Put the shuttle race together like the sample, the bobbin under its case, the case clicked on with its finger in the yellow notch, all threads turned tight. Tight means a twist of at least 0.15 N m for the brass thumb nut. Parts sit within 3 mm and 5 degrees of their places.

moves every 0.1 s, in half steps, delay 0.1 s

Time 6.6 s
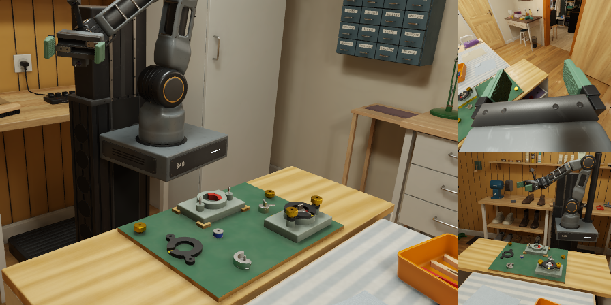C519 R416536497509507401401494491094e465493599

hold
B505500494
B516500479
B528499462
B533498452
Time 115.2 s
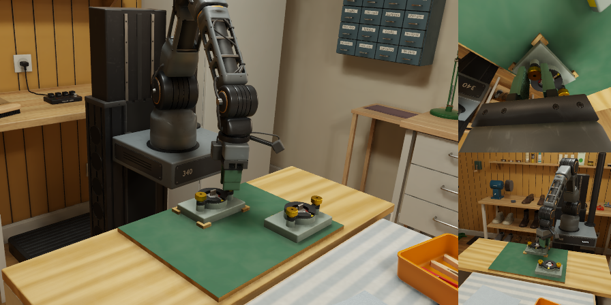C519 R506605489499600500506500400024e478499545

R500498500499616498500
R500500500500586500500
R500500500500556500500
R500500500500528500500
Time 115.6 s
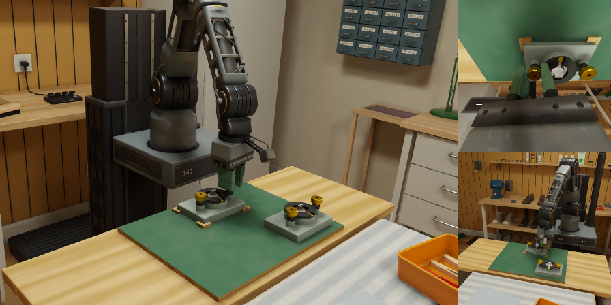C519 R506605488500600500439500421024e478499545

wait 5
R498502501
hold
hold
R498502501500500500510
R498502501500500500508
hold
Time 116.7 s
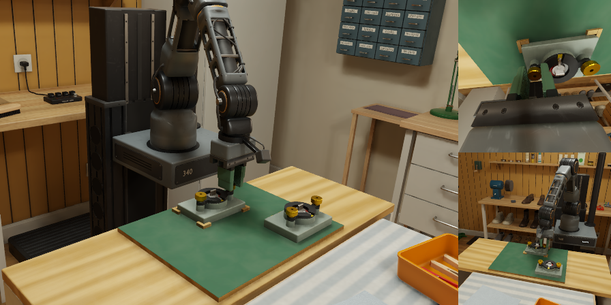C519 R506605488500600499433500426024e478498545

hold
hold
hold
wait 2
R500496500
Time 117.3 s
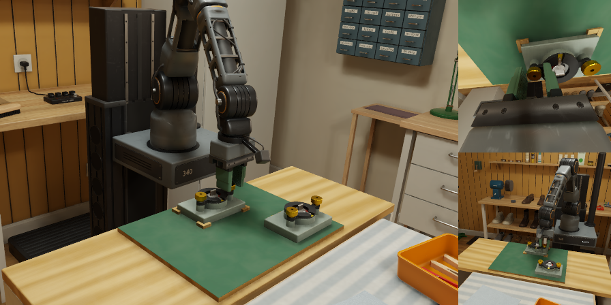C519 R505605489500600499433500426032e478499545

R500490500
R500474500499500498500
R500456503495500496540
R497440512487500485540
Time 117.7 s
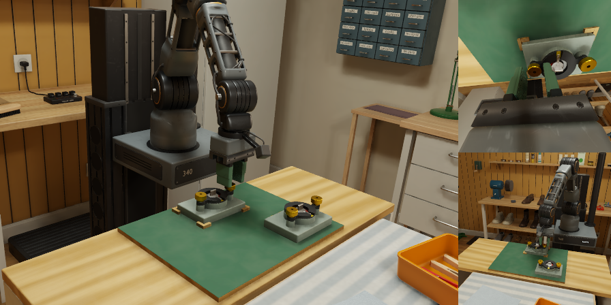C519 R506601489501600499433500426032e477498547

R494428519479500474540
R490420524469500463540
R491416529463500458540
R491422529464500460539
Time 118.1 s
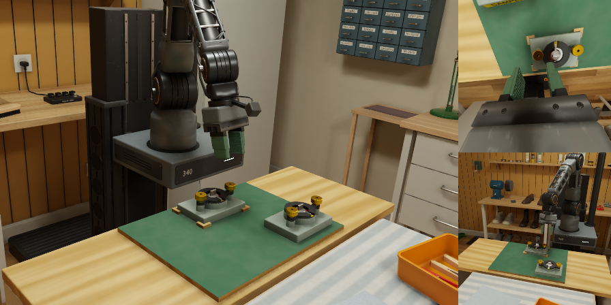C519 R504585493522595480433500426046e467492565

R492434523470500465500
R493458515481498477500
R497480507489498488500
R501494502
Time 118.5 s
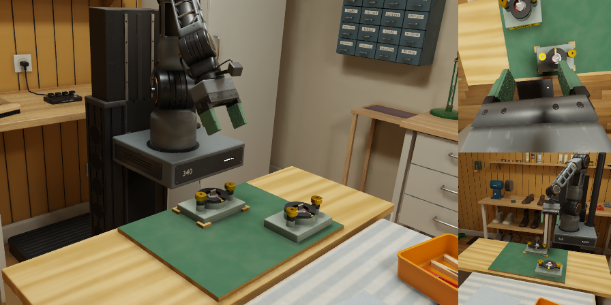C519 R502573498542583462433500425080e459492587

hold
R500500500
hold
hold
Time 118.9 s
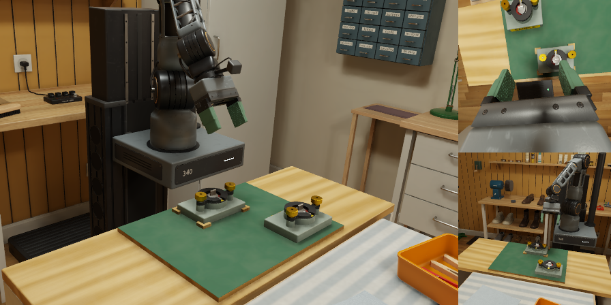C519 R503572498543582461434500425080e459492588

hold
hold
hold
hold
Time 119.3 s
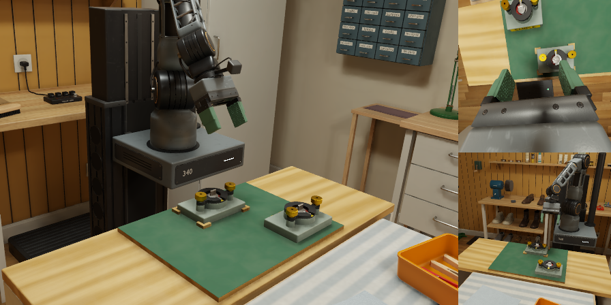C519 R503572498543582462434500425080e459492588

done
